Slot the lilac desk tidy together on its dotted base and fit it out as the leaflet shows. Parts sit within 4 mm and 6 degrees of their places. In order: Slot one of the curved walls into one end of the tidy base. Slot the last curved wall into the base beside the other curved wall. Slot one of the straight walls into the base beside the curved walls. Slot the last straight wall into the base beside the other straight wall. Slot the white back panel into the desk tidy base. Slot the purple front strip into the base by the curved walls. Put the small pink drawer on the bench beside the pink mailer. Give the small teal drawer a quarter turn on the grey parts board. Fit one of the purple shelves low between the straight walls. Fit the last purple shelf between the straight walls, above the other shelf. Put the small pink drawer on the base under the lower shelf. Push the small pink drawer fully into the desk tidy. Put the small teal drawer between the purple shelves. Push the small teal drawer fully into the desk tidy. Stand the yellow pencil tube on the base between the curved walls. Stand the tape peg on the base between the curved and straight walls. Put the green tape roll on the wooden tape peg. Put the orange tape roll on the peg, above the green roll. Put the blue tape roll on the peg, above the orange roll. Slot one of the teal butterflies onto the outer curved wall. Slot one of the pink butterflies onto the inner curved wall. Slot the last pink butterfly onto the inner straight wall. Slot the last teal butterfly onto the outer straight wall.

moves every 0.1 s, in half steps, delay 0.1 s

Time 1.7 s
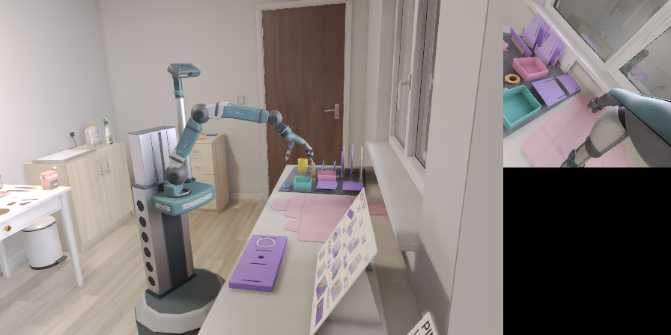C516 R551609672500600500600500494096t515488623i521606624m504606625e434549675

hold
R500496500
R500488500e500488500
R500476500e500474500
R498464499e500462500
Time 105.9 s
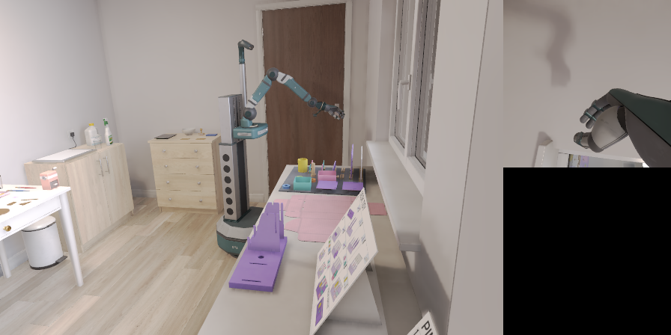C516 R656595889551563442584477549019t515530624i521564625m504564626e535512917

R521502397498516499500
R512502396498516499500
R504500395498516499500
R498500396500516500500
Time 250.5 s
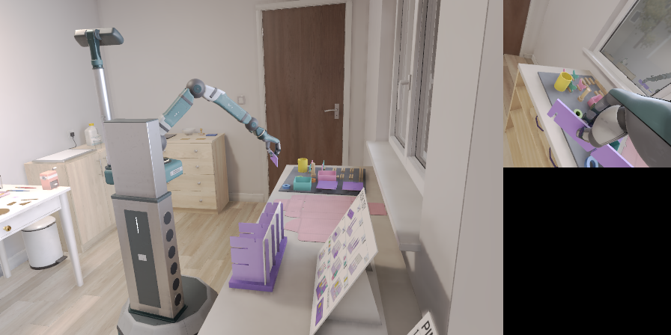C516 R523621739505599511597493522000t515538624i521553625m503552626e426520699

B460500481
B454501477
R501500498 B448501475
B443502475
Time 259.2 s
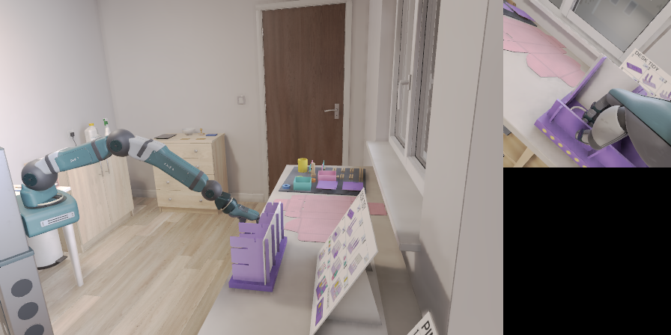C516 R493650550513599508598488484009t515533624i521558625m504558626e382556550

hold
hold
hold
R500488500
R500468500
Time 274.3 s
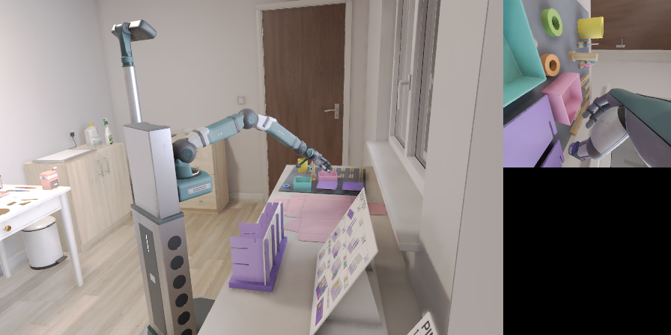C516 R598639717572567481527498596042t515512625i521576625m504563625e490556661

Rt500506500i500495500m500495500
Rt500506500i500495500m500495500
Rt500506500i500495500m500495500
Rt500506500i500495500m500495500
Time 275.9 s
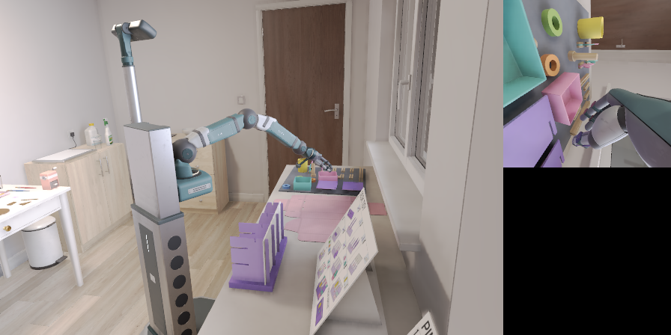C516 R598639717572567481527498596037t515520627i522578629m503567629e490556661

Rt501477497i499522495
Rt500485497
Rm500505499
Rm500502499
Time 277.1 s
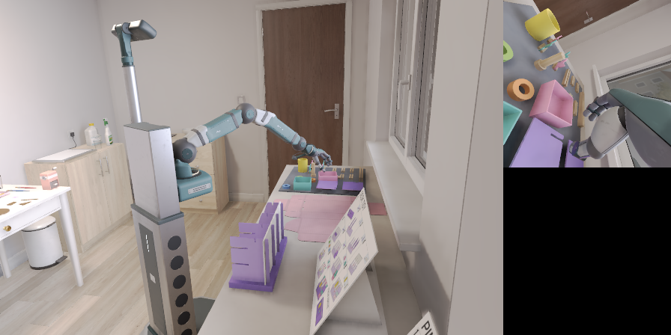C516 R594635714547588493560474576049t515516625i521580626m504580625e489549658

R486482485542536527500t500509500i500488500m500488500
R486484485544538528500t500509500i500495500m500493500
R486484485544538528500t500503500i500495500m500495500
R486486485542538527500t500504500m500496500
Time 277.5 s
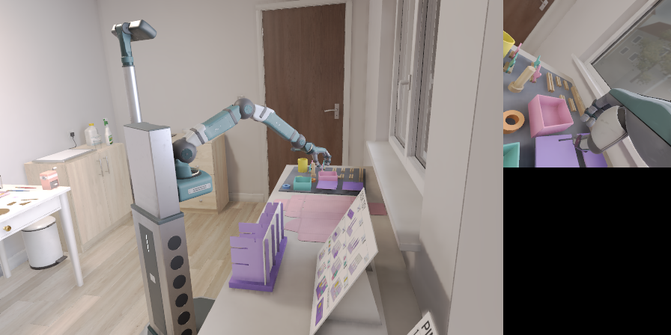C516 R589632712529595513583469545026t515527625i521567626m505567625e487543655

R486484485543538526500t500503499i500496499m500498499
R484486484543538526500t500502500i500499500m500499500
R484486484541538525500
R484488484541538525500
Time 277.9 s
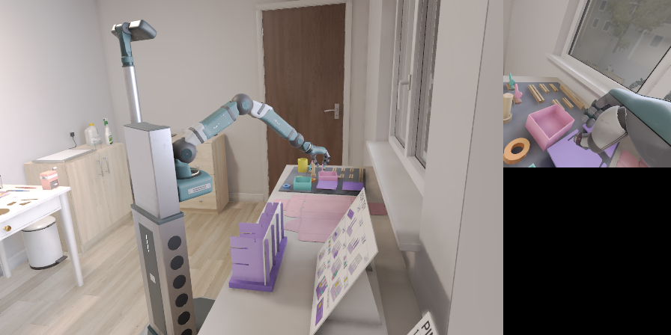C516 R586628710518591538597477509020t515529624i521564625m505565625e485538653

R485490487535534523500
R488490489529526518500
R493494493517516510500
R497498498507506505500
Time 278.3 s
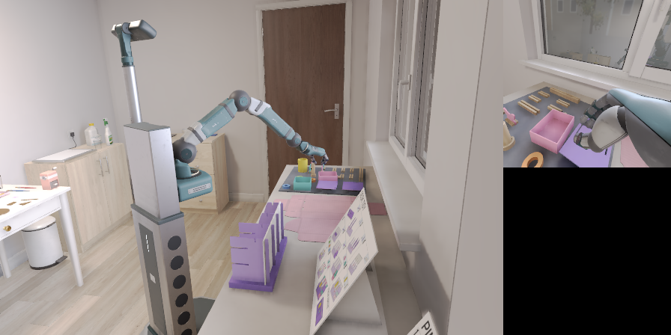C516 R583626708516582555598492484020t515529625i521565626m505565625e483534651

hold
R500500500500500500500
hold
B500500504
B500500514
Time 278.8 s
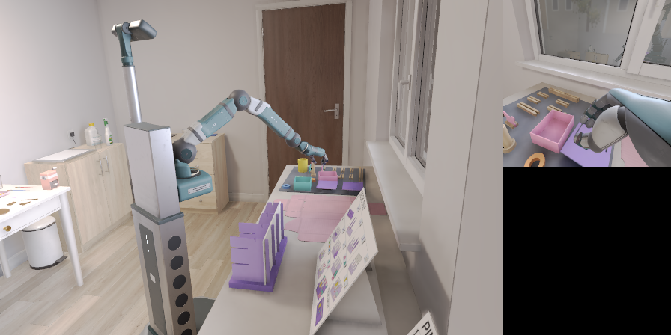C516 R582626708516581557598494481020t515529625i521565626m505565625e483533650

B500500528
R499498502 B500500542
R498500503 B500500555
B499500563
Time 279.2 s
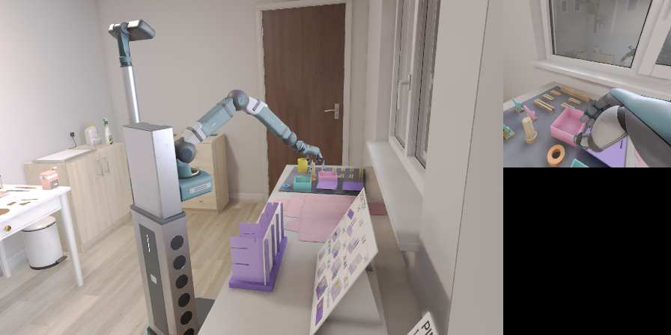C516 R574626721511581558599494489020t515529625i521565626m505565625e479533656

B499500569
R500498500 B500500572
B500500571
B499500566
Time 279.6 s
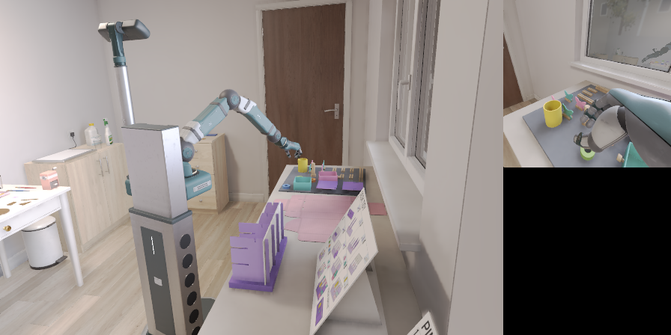C516 R548626753499581559599494510020t515529625i521565626m505565625e468533670

B499500558
B499500549
R501500498 B499500536
B499500522
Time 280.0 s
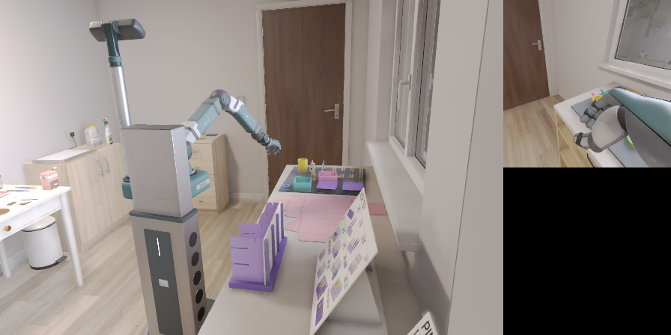C516 R522625774489581558596494526020t515529625i521565626m505565625e457533680

R501500498 B501500508
R503500500 B511500500
B526500498
B538500493
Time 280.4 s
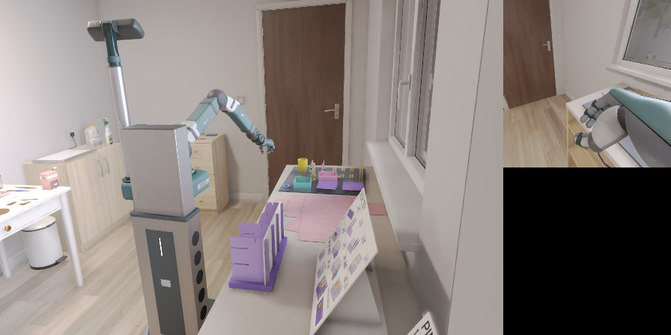C516 R512625782486581557595494532020t515529625i521565626m505565625e454533684

B539500490
B529499491
hold
B502499490
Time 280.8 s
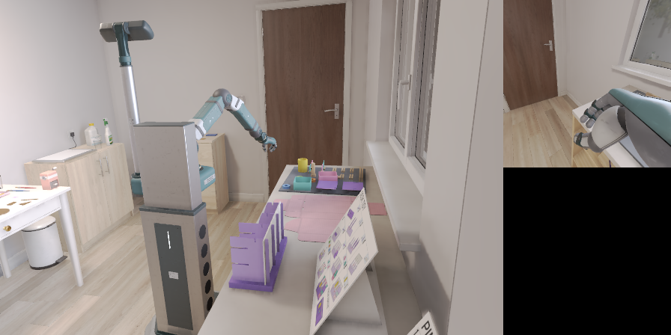C516 R518626797486581557595494532020t515529625i521565626m505565625e459533698

B499499487
B500499478
R502504501 B500499468
B500499458
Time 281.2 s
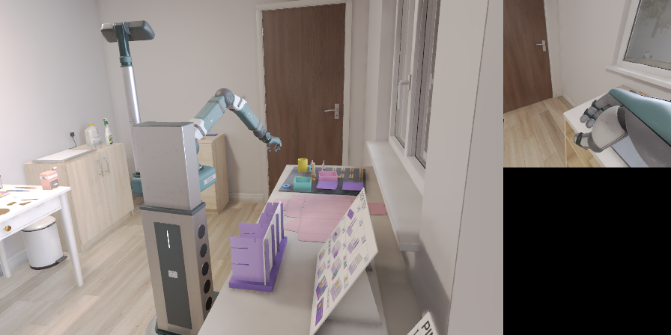C516 R526626792489581558596494527020t515529625i521565626m505565625e463533696

R501498498 B500499450
B500499442
R501500498 B500499436
B500499429
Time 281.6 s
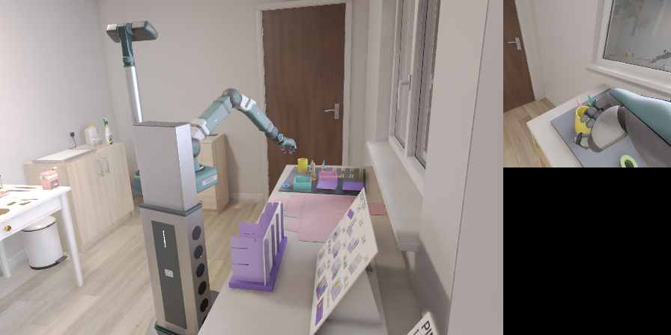C516 R550626773498581559599494512020t515529625i521565626m505565625e473533688

R501500498 B500499425
B501500422
B501500421
R501500498 B500500421
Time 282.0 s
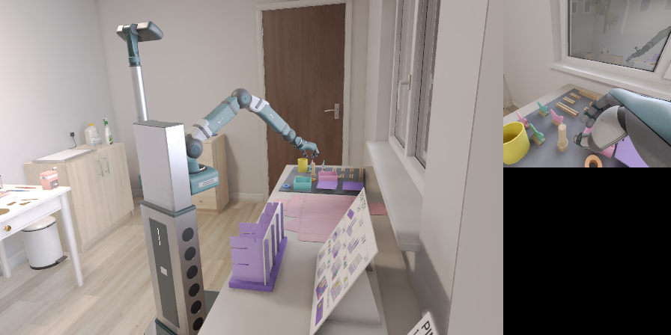C516 R580626738511581558599494490020t515529625i521565626m505565625e485533673

B500500422
B500500424
B500500427
B500500432
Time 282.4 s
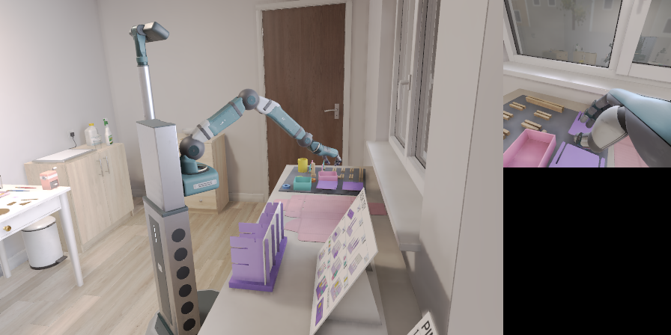C516 R601626696524581554594494466020t515529625i521565626m505565625e494533655

R500498500 B500500438
B500500446
R499500502 B500500453
B500500462
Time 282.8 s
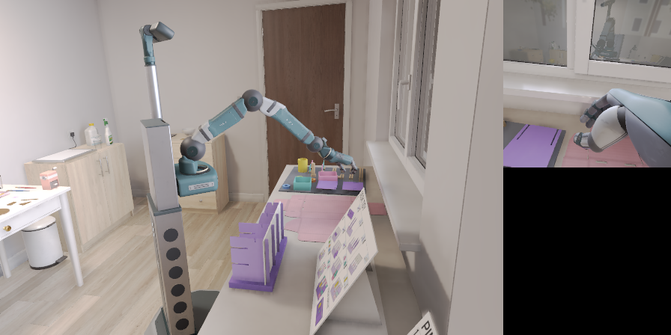C516 R611626659534581548586494449020t515529625i521565626m505565625e498533639

B500500471
B501500481
R499500502 B501500491
R500500503
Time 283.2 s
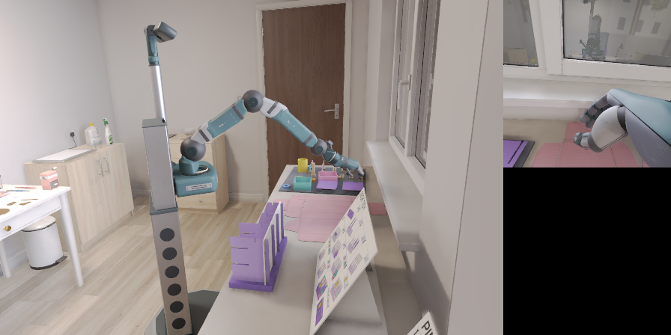C516 R613626640539581545581494441020t515529625i521565626m505565625e498533632

hold
hold
hold
R500504524500496500500
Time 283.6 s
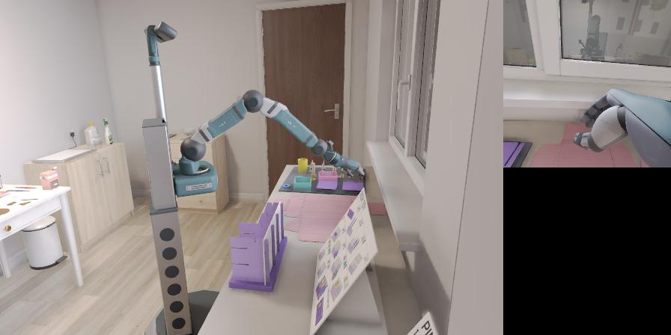C516 R613626640539581545580494441020t515529625i521565626m505565625e499533631

R499508553500492500500
R500512576500488500500
R500516593500486500500
R500518600500484500500
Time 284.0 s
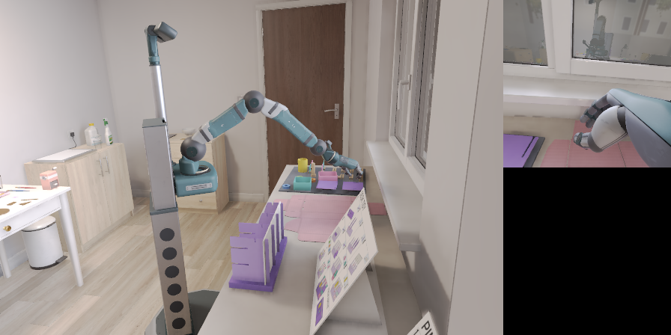C516 R613627650536581547584494445020t515529625i521565626m505565625e499534635

R500516603500484500500
R500516603500484500500
R500516603500486500500
R500518603500486500500
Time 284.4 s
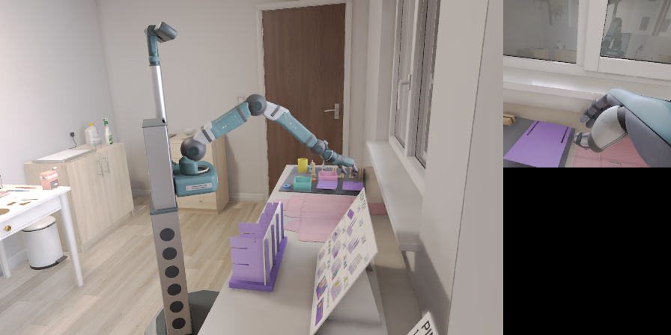C516 R613631672530581550590494456020t515529625i521565626m505565625e501539644

R499516605501486498500
R498516604501486498500
R498516604500486500500
R500516603500486500500
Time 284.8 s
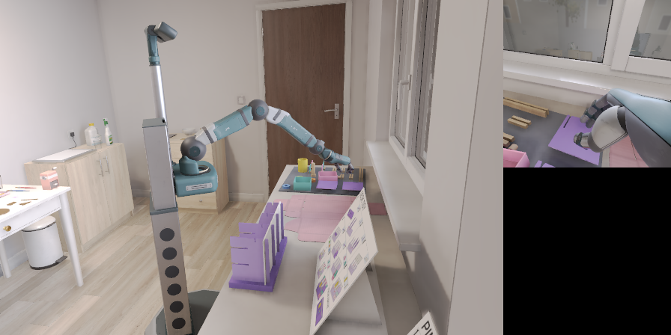C516 R613635695524581554594494466020t515529625i521565626m505565625e503546653

R499516605500486500500
R499516602501488498500
R501516596501488498500
R499512580500490500500
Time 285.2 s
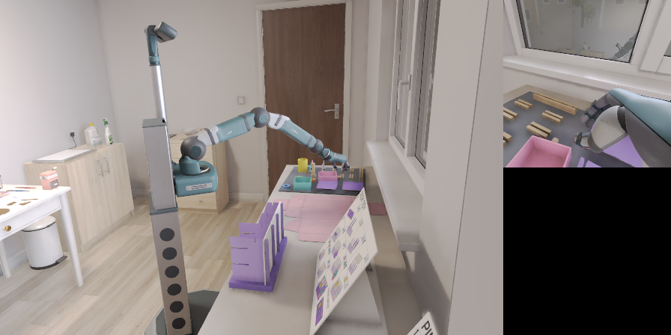C516 R613638715519581555597495475020t515529625i521565626m505565625e504557663

R499508560500494500500
R500504532501496498500
hold
hold
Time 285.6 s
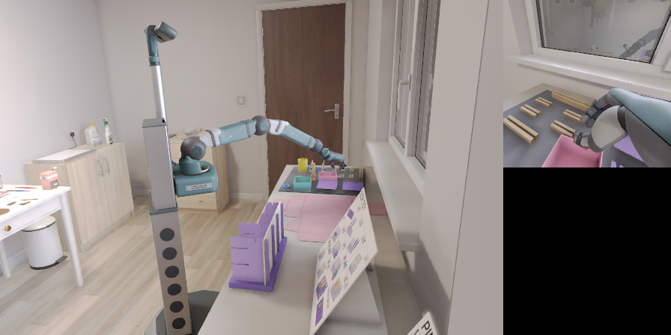C516 R613641731515581557598495482020t515529625i521565626m505565625e504566668

hold
R499522502
R499546502
R498554499
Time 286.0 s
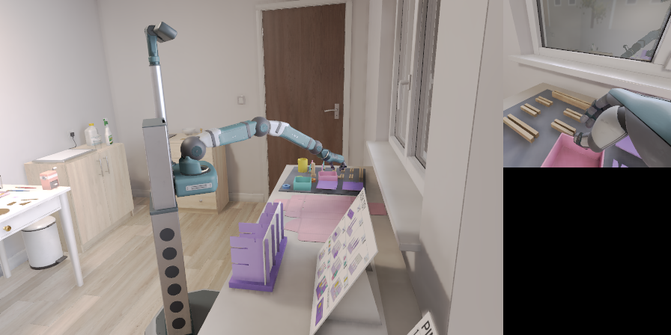C516 R613644731515581557598494482020t515529625i521565626m505565625e504567668

R498546499
R501526498
hold
hold
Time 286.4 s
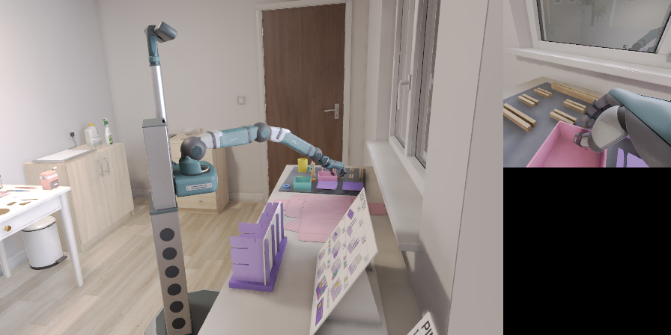C516 R613652731515581557598494482020t515529625i521565626m505565625e505574669

Rt500505500i500494500m500495500
hold
Rt500505500i500494500m500495500
Ri500494500m500499500
Rt500500499i500494499
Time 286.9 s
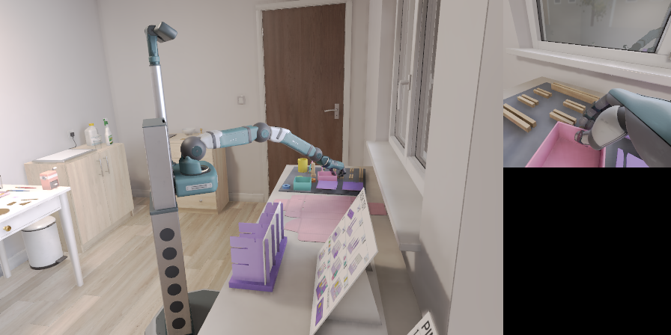C516 R613652731515581557598494482012t515533625i521559626m505561626e505574669

Ri500493499
Rt501512497i499494498m500495498
Rt502522493i499489495m500492497
Rt503529488i499486492m500488495
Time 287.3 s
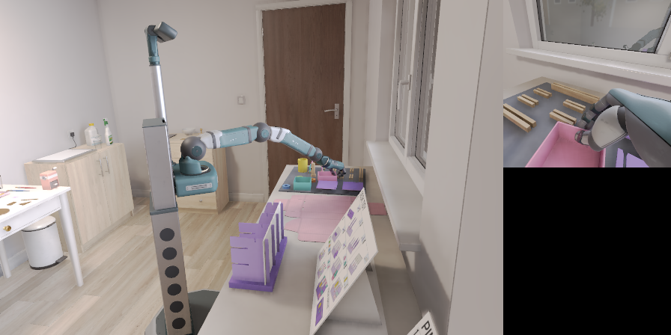C516 R613652731515581557598494482009t515533624i521552625m505561626e505574669

Rt503524489i499484491m500493497
Ri498483491
Rt504522490
hold
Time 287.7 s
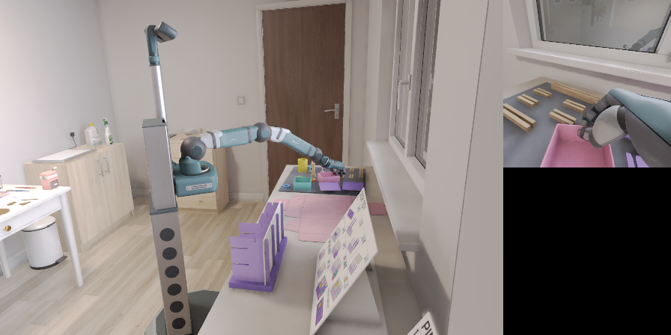C516 R613652731515581557598494482000t514541623i520551624m504556624e505574669

R500496500
R500482500
R498464499
R489450495
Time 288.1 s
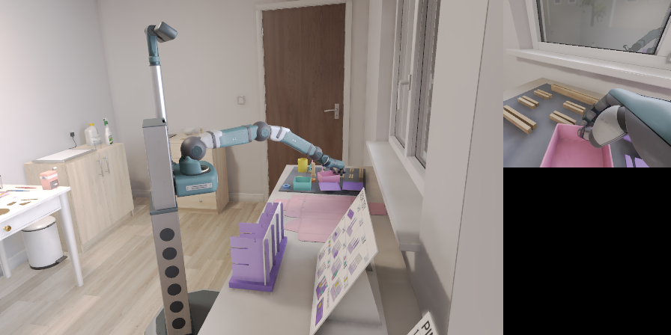C516 R613650731515581557598494482000t514540623i520551624m504556624e505573669

R478446489500502503500
R463436479
R451424473500502503500
R445418471499502504500
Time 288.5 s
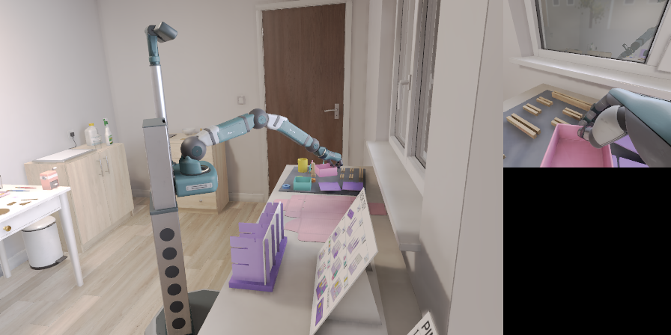C516 R607636727515581557598495481000t514540623i520551624m504556624e502557667

R443418470499502504500
R443418470499502504500
R442416471499502504500
R442416471499502504500
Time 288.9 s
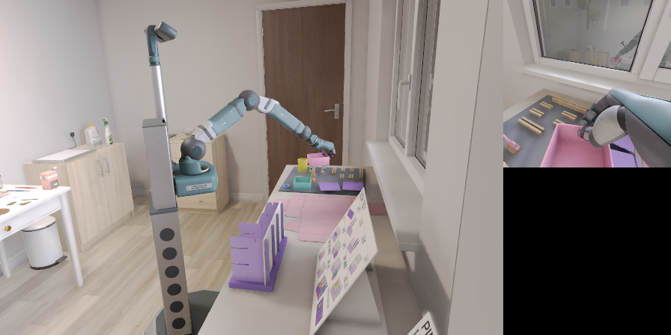C516 R595618721514580558598498479000t514540623i520551624m504556624e493534662

R444418472499502504500
R445420473499502504500
R448422473499502504500
R455436478
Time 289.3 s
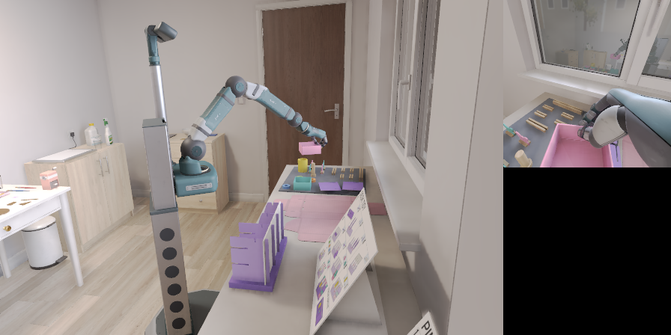C516 R584603715513580558598500478000t514540623i520551624m504556624e479518655

R467452484
R483476493
R496492499499500502500
hold
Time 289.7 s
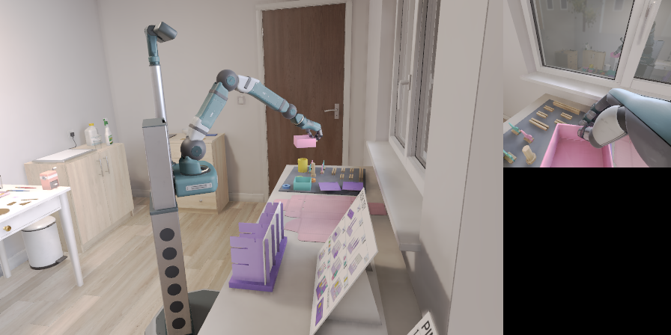C516 R577592711513581558597501477000t514540623i520551624m504556624e471511651

R499500502t505522490i499482491
R495500504
R486500517499496502500
R473502535499492502500
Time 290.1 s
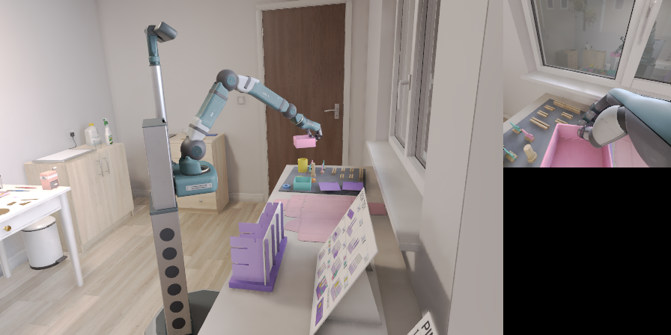C516 R576592712512581558598501478000t515540623i522551624m504556624e470510651

R457502553498488499500
R447502565498484499500
R442502572498482499500
R440504575498482499500
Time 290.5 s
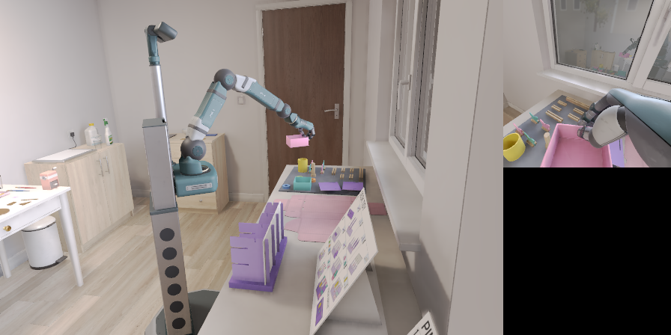C516 R568592722507582557599501486000t515540623i522551624m504556624e468510654

R438504576500482500500
R440502575500482500500
R438502576498482499500
R438502576498482499500
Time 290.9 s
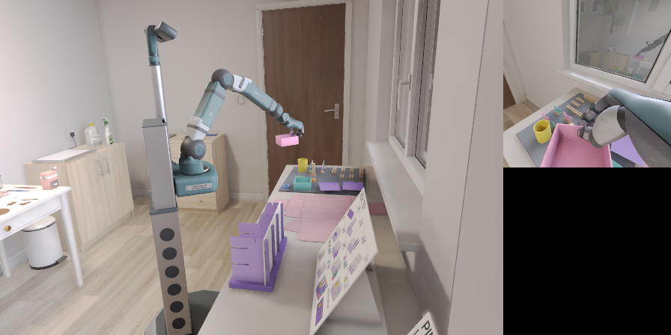C516 R555593738500582557600500500000t515540623i522551624m504556624e464510658

R440502575498482499500
R443502570498482499500
R451502559500486500500
R464502543500490500500
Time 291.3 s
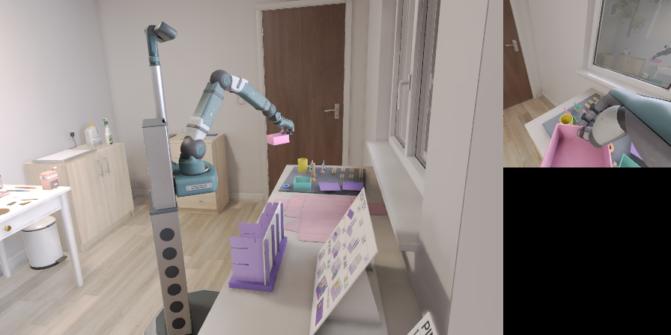C516 R541594755492583555599499515000t515540623i522551624m504556624e462510663

R479500522
R493500507
hold
hold
